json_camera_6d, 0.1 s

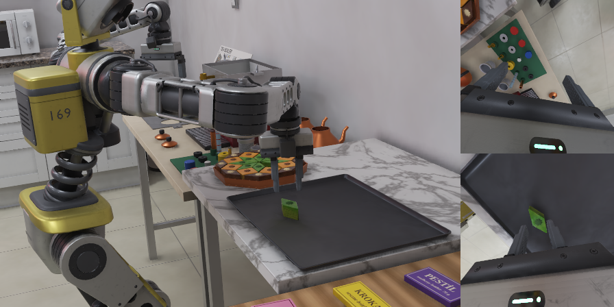R 125 69 1321, 7 95 30, 100 -8 1, 38. L -195 -207 1797, 7 95 29, -91 -5 41, 110. Base. Camera 528, -7 -95 -29
{"right": {"position": [0.125, 0.069, 1.321], "rotation": [-0.029, -0.295, 0.955, 0.997, -0.076, 0.006], "gripper": 0.038}, "left": {"position": [-0.195, -0.207, 1.797], "rotation": [-0.402, 0.292, -0.868, -0.913, -0.052, 0.405], "gripper": 0.110}, "base": [0.000, 0.000, 0.000]}

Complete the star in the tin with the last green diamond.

{"right": {"position": [0.127, 0.073, 1.318], "rotation": [-0.022, -0.288, 0.958, 0.997, -0.071, 0.002], "gripper": 0.038}, "left": {"position": [-0.195, -0.207, 1.798], "rotation": [-0.402, 0.293, -0.868, -0.913, -0.052, 0.405], "gripper": 0.110}, "base": [0.000, 0.000, 0.000]}
